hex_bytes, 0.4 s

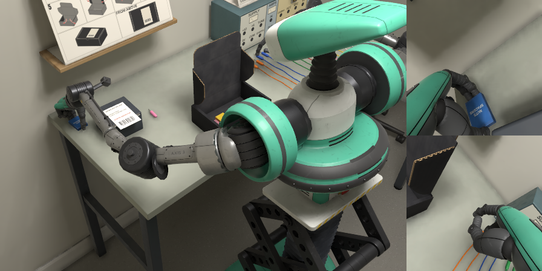R 255 880 1353, 1 100 0, -88 1 48, 0, tips 33 78 94, 29 109 121, 5 40 64, -10 37 59, -22 37 54. L -430 997 1138, -2 100 1, 70 2 -72, 52, tips 15 -10 124, 24 -77 125, 6 -76 125, -10 -40 61, -21 -40 54. Base. Camera 1862, 0 68 73, 100 0 0

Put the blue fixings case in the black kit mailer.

800800800800800800FFF8008008008008008008008008008008008008008008007FC83370B8008008009D98008008008008008008008008008017F37EF8007F97F1800800800
